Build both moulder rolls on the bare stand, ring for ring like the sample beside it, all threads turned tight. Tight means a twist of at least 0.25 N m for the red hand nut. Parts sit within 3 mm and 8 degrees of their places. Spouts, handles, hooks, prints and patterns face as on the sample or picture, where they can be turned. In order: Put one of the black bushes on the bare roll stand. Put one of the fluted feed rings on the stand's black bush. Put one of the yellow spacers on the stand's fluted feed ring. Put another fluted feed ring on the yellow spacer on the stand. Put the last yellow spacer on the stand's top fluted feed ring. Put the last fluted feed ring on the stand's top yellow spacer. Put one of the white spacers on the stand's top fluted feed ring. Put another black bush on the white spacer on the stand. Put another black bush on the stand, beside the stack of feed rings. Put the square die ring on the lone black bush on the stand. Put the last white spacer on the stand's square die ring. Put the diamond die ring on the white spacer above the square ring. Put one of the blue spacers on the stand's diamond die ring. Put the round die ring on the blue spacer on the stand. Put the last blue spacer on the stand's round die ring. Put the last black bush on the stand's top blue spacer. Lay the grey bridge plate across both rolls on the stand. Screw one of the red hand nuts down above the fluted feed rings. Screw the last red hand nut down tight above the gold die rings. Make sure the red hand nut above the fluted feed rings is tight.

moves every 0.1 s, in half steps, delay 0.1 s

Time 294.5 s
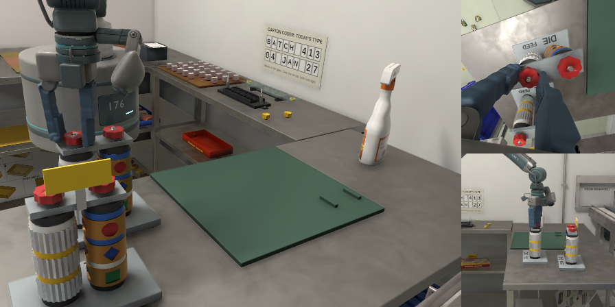C524 R441577415499600500600501502032e419461492

R496502498500530500500
R496502498500526500500
R496502498500520500500
R496502498500518500500
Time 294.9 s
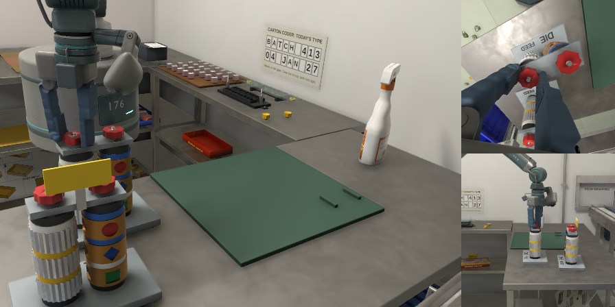C524 R441577414500600500599500488032e419461492

hold
hold
hold
R496502501498508500511
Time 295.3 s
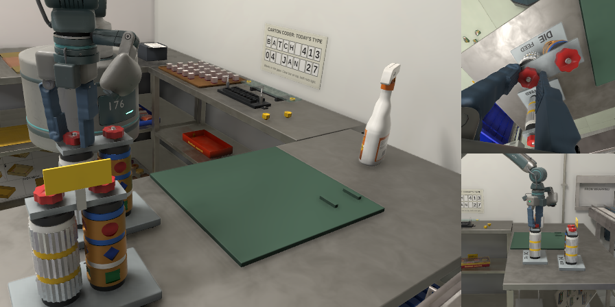C524 R441577414500600501599500485033e419462492

hold
hold
hold
R496498501
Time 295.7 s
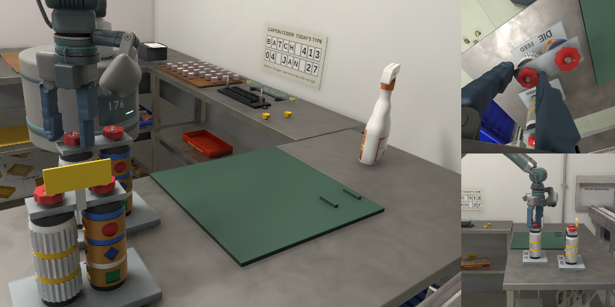C524 R441577414500600500598500482044e419462492

R498496500
R500486502
R500470502
R499444506
